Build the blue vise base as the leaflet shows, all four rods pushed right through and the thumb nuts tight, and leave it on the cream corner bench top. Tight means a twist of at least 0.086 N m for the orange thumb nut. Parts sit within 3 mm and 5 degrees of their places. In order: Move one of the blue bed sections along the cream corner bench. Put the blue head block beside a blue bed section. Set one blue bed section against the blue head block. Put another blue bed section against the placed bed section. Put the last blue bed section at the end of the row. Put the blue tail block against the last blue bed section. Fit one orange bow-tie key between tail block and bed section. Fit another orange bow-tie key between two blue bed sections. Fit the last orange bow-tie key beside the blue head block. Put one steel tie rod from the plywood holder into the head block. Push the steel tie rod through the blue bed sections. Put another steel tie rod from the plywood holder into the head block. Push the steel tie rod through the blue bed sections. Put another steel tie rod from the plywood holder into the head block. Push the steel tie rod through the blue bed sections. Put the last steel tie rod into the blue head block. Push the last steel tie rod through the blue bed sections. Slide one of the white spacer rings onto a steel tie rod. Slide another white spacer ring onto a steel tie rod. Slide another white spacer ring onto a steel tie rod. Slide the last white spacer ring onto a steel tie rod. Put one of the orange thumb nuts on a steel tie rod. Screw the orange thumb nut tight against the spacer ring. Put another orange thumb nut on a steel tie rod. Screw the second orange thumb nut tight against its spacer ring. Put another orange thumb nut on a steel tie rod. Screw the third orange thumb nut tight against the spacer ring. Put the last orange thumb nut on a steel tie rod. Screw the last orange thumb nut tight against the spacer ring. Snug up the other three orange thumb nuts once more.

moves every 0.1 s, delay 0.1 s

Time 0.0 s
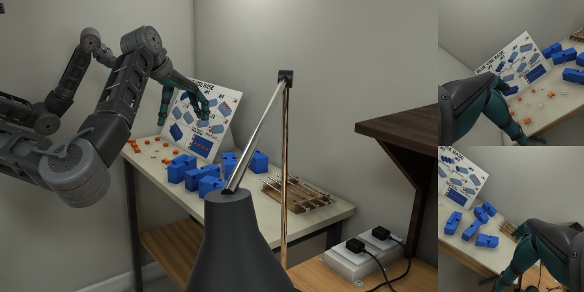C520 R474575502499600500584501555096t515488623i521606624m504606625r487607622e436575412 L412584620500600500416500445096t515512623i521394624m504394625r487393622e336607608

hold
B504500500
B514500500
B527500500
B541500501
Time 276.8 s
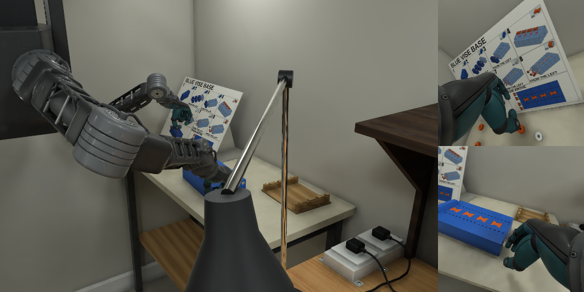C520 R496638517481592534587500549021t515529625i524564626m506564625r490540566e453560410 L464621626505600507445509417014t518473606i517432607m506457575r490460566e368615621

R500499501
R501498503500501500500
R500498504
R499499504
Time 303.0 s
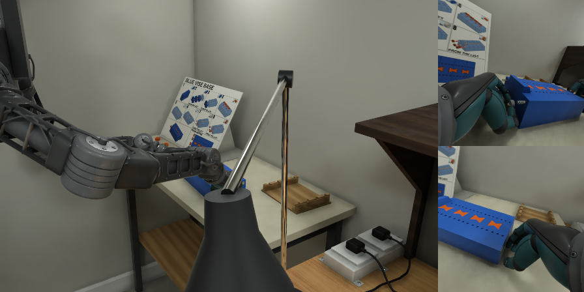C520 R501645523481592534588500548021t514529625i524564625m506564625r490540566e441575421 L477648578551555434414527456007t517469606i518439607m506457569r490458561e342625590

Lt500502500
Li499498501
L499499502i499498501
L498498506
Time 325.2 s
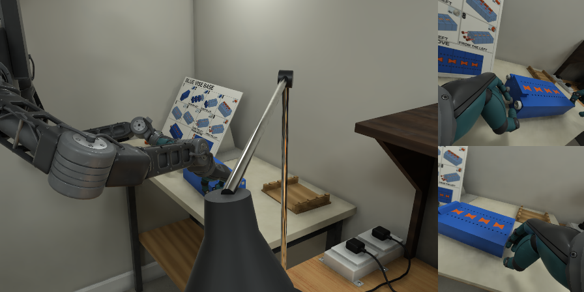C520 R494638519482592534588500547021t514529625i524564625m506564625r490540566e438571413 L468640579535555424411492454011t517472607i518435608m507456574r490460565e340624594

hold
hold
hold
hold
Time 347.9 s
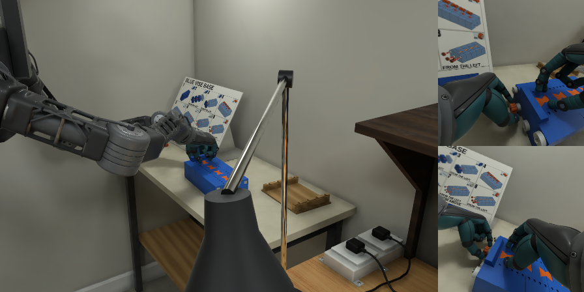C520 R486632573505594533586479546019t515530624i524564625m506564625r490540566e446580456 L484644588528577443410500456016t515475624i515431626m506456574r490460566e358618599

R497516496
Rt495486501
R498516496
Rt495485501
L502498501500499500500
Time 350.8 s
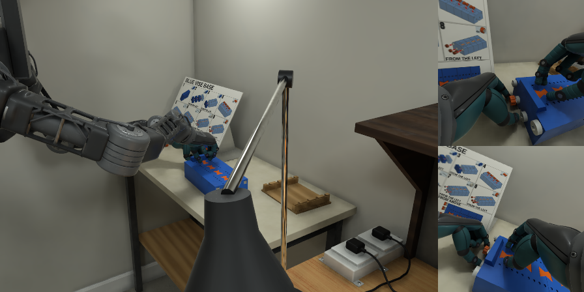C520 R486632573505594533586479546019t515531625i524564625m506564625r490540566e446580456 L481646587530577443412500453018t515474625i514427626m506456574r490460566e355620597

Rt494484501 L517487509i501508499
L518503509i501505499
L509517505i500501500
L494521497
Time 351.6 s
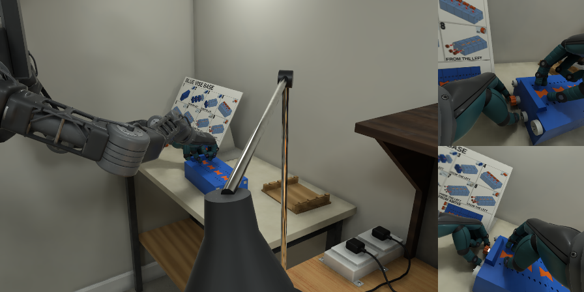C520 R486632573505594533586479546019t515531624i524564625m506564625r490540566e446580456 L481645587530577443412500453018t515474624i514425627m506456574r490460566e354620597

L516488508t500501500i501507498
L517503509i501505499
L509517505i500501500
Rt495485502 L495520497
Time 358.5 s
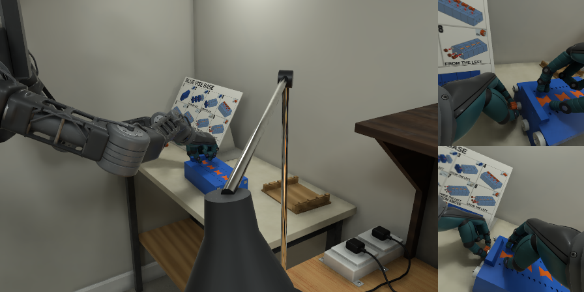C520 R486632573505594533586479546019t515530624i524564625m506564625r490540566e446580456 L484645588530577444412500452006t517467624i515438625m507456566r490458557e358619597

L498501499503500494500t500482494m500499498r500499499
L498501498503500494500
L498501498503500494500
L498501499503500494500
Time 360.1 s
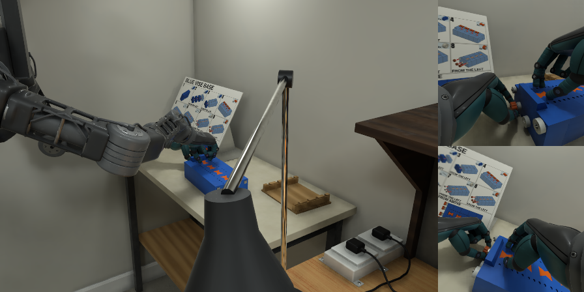C520 R486632573505594533586479546019t515530624i524564625m506564625r490540566e446580456 L484645588549574454416526453007t516468624i517438625m507455562r490457556e349623595

hold
Lt500491498i501510497
Lt500499500i500500501
L498501499500500501500t500502500i500498500
Lt500504500i500496500
L498500500
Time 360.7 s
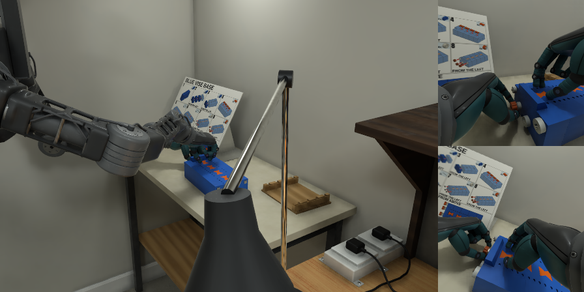C520 R486632573505594533586479546019t515530624i524564625m506564625r490540566e446580456 L483645588548575454415526453010t516470624i516435626m507455562r490457556e349623595

Rt494486502 L496498503t500503500m500500501
L493495509500500499500t500502500m500501505r500502505
L490492515i499499499m500501506r500501505
L490492513t500502500m500500506r500501505
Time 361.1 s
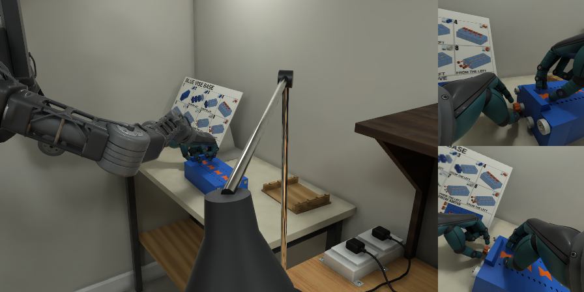C520 R486632573505594533586479546019t515530624i524564625m506564625r490540566e446580456 L482643591549574454416527453014t516473624i516433626m507456566r490459559e348622596

L494496507t499501500i499499500m500500506r500501505
Lm500500502r500501505
Lm499500502
Lm499500502
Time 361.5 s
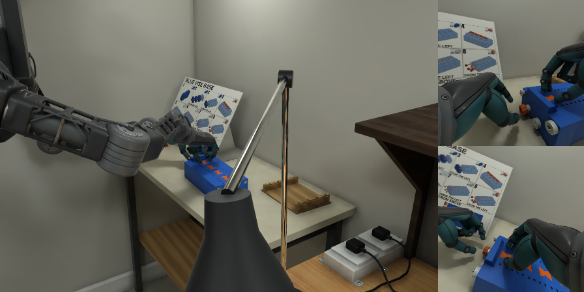C520 R486632573505594533586479546019t515530624i524564625m506564625r490540566e446580456 L480641594549574454416527454016t515474624i515432626m506456572r490460566e346622599

hold
Rt495485502
Lm500500501
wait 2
R498504496 L490500513505497507500t500501500i500499500m500500501
R499493494 L480498528511493514500t500502500
R503483484500500502500 L472497542515489520500
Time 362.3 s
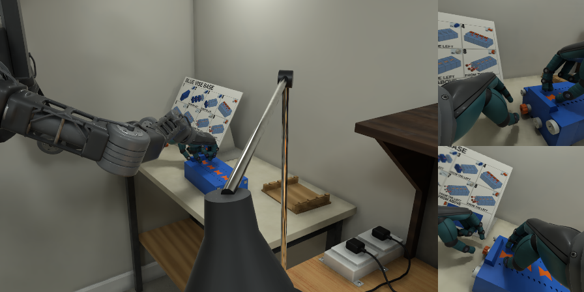C520 R486632573505595532586480546020t515529625i524564625m506564625r490540566e446580456 L479641596547577457415525453016t515474624i515431626m506456574r490459566e346622599

R511479471500499503500t499500500 L469497549517486524500
R520485456500498505500t503510499e504482460 L469496552518485525500
R523494445501498507500t504512498e501482453 L469496553519486525500
R523500440501499508500 L468498553519486526500
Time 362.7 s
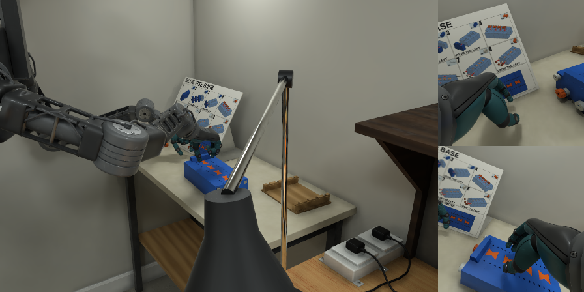C520 R491625558499595532587485547026t512523625i524564625m506564625r490540566e448573439 L464640619521597488421509440018t515476624i515430626m506456574r490459566e347619606

R524500440500499508500t502504499 L468498553519485526500
R525500441500498508500 L469498554519485526500
R524502443501499508500 L471500552518487525500
R519513452501499507500e492493476 L477506539514490520500
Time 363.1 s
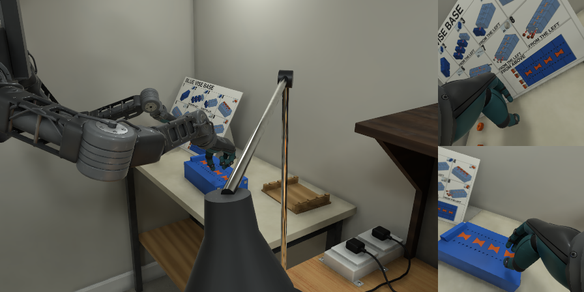C520 R501625533488594533587494549021t515529624i524564625m506564625r490540566e444568422 L449640643484597516433501426018t515476624i515430626m506456574r490459566e353613614

R514526464500499505500 L485510525509493513500
R507541481500499503500 L493509511505497506500
R501549495
R497536504 L499501501
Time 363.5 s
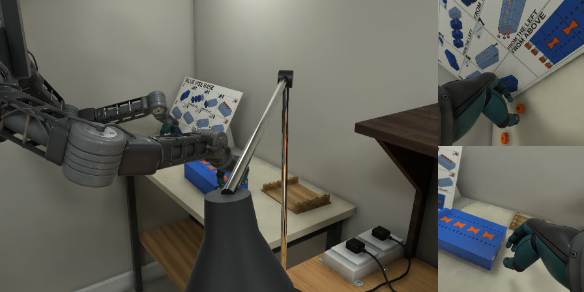C520 R506635520482593533587499550020t515529624i524564625m506564625r490540566e442570419 L444642652467591524439500420018t515476624i515430626m506456574r490459566e354611615

R497517506
R499505504
R499502501
hold
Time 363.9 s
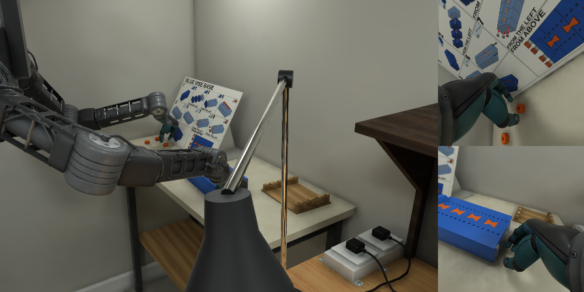C520 R505645522482593533587500550020t515529624i524564625m506564625r490540566e442574422 L443642653467591525439500421018t515476624i515430626m506456574r490459566e354611616

hold
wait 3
L501500500
hold
L501500501
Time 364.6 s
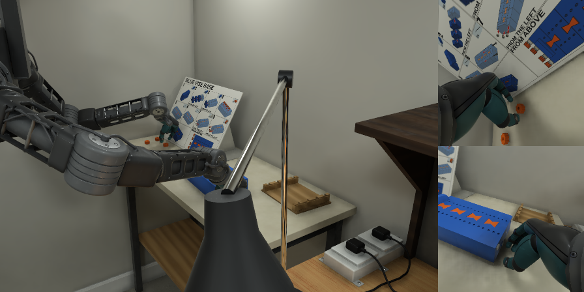C520 R505645522482593533587500550020t515529624i524564625m506564625r490540566e442574422 L444642653467591525439500421018t515476624i515430626m506456574r490459566e354611616

hold
L500500500
hold
L500503500
L500508500
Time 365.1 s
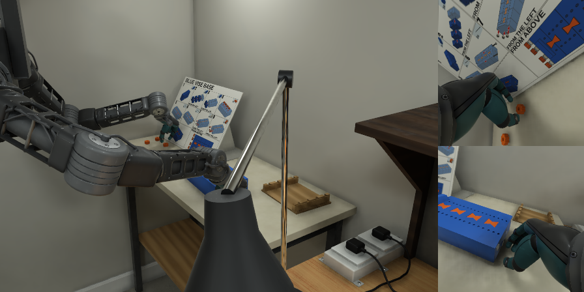C520 R505645522482593533587499550020t515529624i524564625m506564625r490540566e442574422 L444642653467591525439500421018t515476624i515430626m506456574r490459566e354611615

L499512499499500500500
L499513499
L500510500
hold
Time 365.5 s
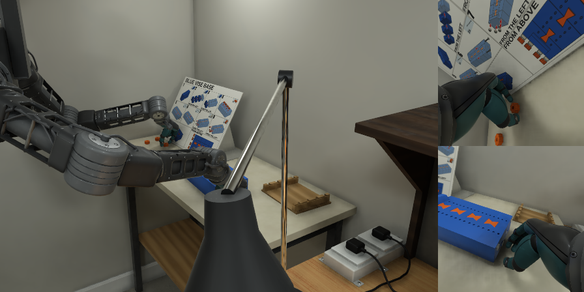C520 R505645522482593533587500550020t515529624i524564625m506564625r490540566e442574422 L443647653467591524439499421018t515476624i515430626m506456574r490459566e354612615

hold
L500500499t500495500i499505500
hold
Li500506500
Lt500496500i501506500
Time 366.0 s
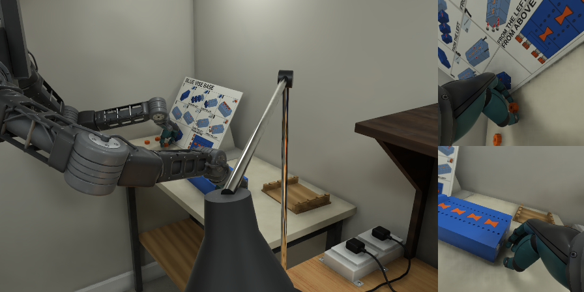C520 R505645522482593533587500550020t515529624i524564625m506564625r490540566e442574422 L444648652467591524439499421013t515473624i515434626m506456574r490459566e354612614

Li501506500
Lt500499500
Lt500497499i500505498m500500499
Lt501492498i501509497m500500497r500500497
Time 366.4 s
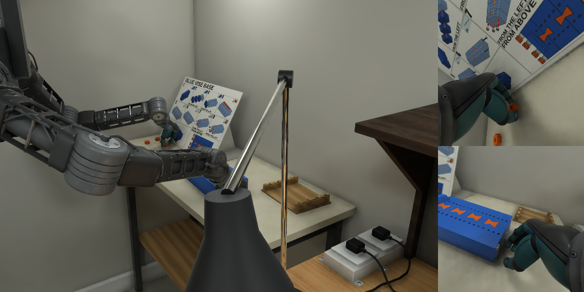C520 R505645522482593533587499550020t515529624i524564625m506564625r490540566e442574422 L444648653467591524439499421009t515471625i516438626m506456574r490459566e354612614

Lt501492498i501507498
Lt501495499i501503499m500500497r500500497
Lt500496499m500500497r500500497
Li500503499m500500497
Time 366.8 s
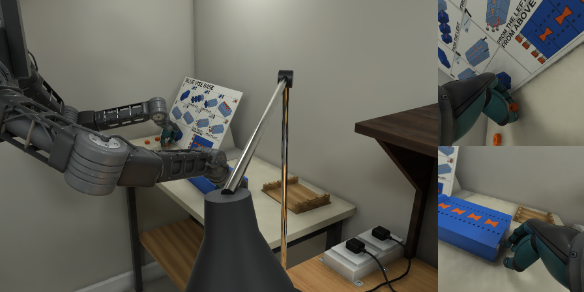C520 R505645522482593533587499550020t515529624i524564625m506564625r490540566e442574422 L444648652467591524439499421009t515471624i516439626m506456571r490459563e354612614

Lr500499498
hold
hold
R499500502500501501500 L502492495498500498500
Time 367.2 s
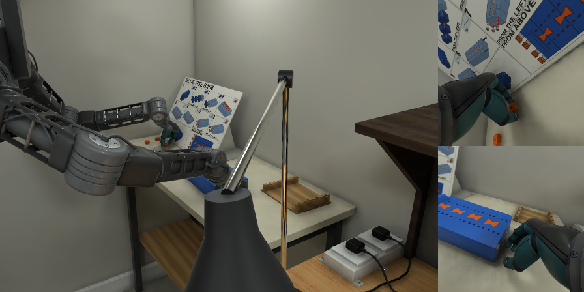C520 R505645522482593533587500550020t515529624i524564625m506564625r490540566e442574422 L444648652467591524439499421009t515471624i515438626m506456569r490459560e354612614

R499499504 L506486487494501495500
R498499506 L514488470486503490500e500505494
R498500505 L520494454478505485500e498510487
R498500503 L523497446474506482500e497513480
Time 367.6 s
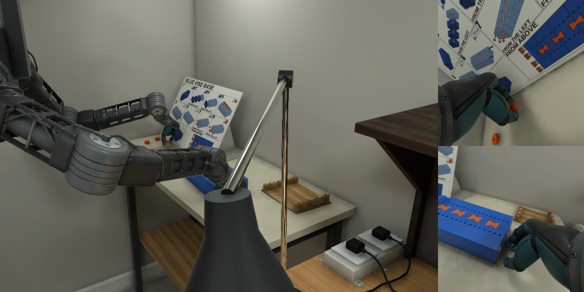C520 R504644524481592533587500549020t515529624i524564625m506564625r490540566e442575423 L448644643478597511436495423009t515471624i515438626m506456569r490458560e354614611

R498500502 L523498445473506481500
R499500502 L524498446474505481500t501495499i501505499m500500499
L524499447474505481500t501494498i501506498m500500498r500500499
L524500446474506481500t501493498i501507498m500500497
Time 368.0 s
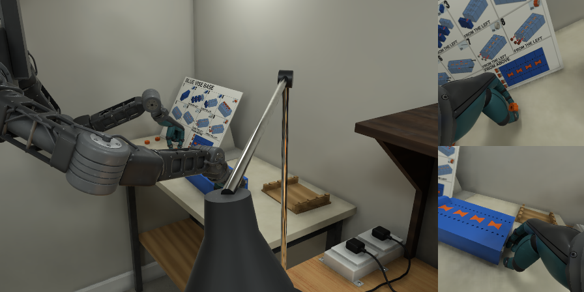C520 R503644525481592533587500549020t515529624i524564625m506564625r490540566e442575424 L458643621501598478429486431009t515471624i515439626m506456568r490458560e353618603

L524500447474506481500t500492498i501508498m500500497r500499498e494509480
L523502449476505482500m500500497r500499498e492505490
L521503454479504485500r500499498e493502498
L516506466487502490500r500499498e497501498
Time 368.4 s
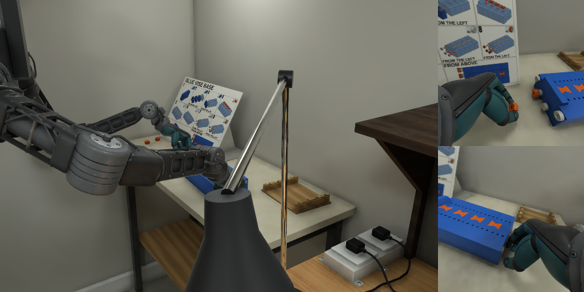C520 R503644525481592533587500549020t515529624i524564625m506564625r490540566e442575424 L469642597522580444419483444008t515470624i516439626m506456565r490458558e351622595

L510507480
L505505491499500499500t501494499i501507498m500499499
Lt501497500i501504499m500500501r500501501
Lm500500502r500501502
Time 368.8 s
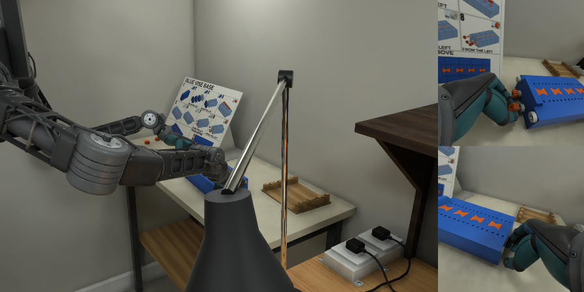C520 R503644525481592533587500549020t515529624i524564625m506564625r490540566e442575424 L474644586528570434417484447008t515470624i516439626m506455564r490457556e351623594

Lm500501503r500501503
Lt500496499i500503499
hold
hold
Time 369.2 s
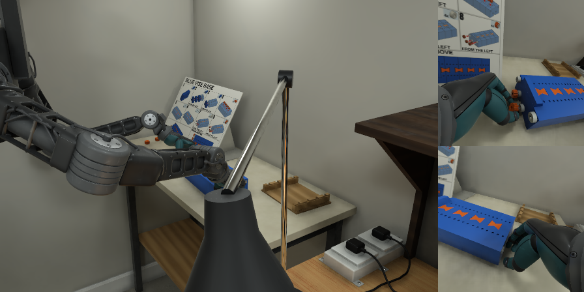C520 R503644525481592533587500549020t515529624i524564625m506564625r490540566e442575424 L474644587528570434417484447009t515471624i516439626m506456566r490458559e351623594

L501500498500501500500
L502500497499502500500i500504499m500500502r500501501
L502499496
L502499497
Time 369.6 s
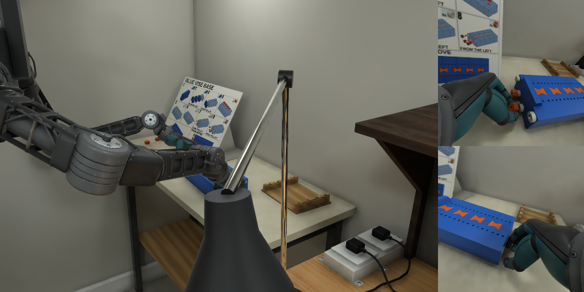C520 R503644525481592533587500549020t515529624i524564625m506564625r490540566e442575424 L474644586527570434416483449009t515471624i515438626m506456567r490458559e351622594

L501501498
L500502499
L500503499
L501504499
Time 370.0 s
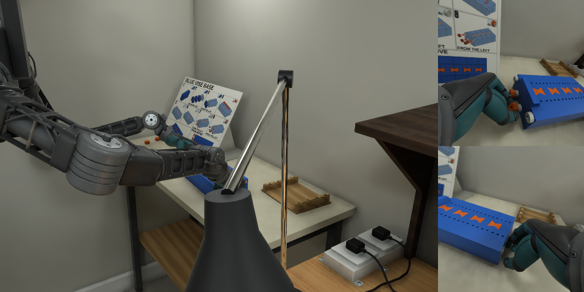C520 R503644525481592533587500549020t515529624i524564625m506564625r490540566e442575424 L475644585526570433416483449009t515471624i515438626m506456568r490459560e352622593

L501503499
L501501499
hold
hold
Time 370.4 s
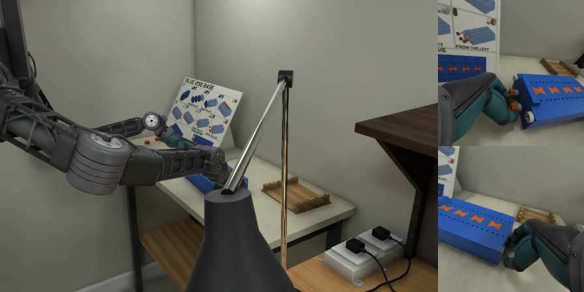C520 R503644525481592533587500549020t515529624i524564625m506564625r490540566e442575424 L475645584527570433416483449009t515471624i515438626m506456568r490459560e352622593

hold
Lt500495499i501505499m500500499
Lt500494498i501506498r500499499
Lt500493498i501507498m500500498r500499498
Li501508498m500500497r500499498
Lt500495499i500505499
L499500499501500499500m500499500
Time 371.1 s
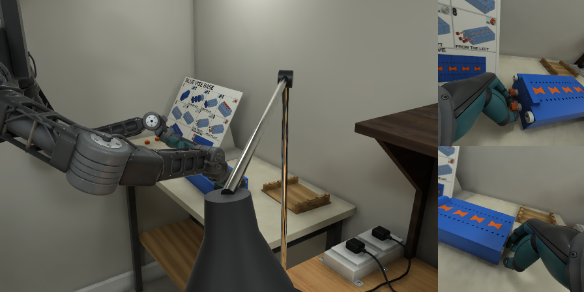C520 R503644525481592533587500549020t515529624i524564625m506564625r490540566e442575424 L475645584527570433416483449008t515470624i516439626m507456565r490458558e352622593

Ri499500500 L498500499505500491500t501491498i502509497
L498501498510500482500t501492498i502508497m500499499r500500499
L497501498513500478500t501491498i501509497m500500498
R500498499i501500500 L497500498512500479500t500492498i500507498
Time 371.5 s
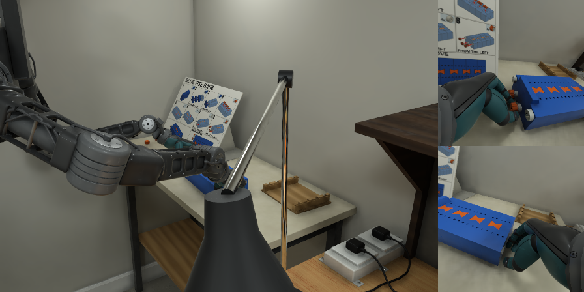C520 R503644525481592533587500549020t515529624i523564625m506564625r490540566e442575424 L475645584536570438414498448008t515470624i516439625m507455565r490458558e347624592

R502487497 L498500498508500486500t500498500i500503500m500500501
R503473495e501487491 L499501499503500494500t500502500i501499500r500500501
R501459501500500499500e503480491 Lt499504500i500498500
R497454511500500498500 Lt499505500i500496499
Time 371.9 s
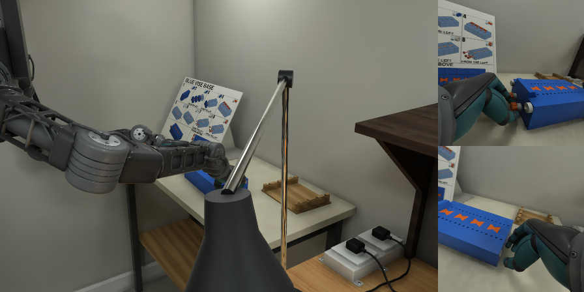C520 R504637524481592533587500549020t515529624i524564625m506564625r490540566e443570421 L475645584550568447416522449010t516471624i516437626m507455565r490458558e340625590

R489466531500500496500 L501499499499501506500
R482483547499500494500 L502497499499502513500t500501500i500496500m500500502r500501502
R478493559499500492500 L504495500499502516500m500501505r500501505
R478497563500500491500e509510542 L503496500499501516500m500500504r500501505
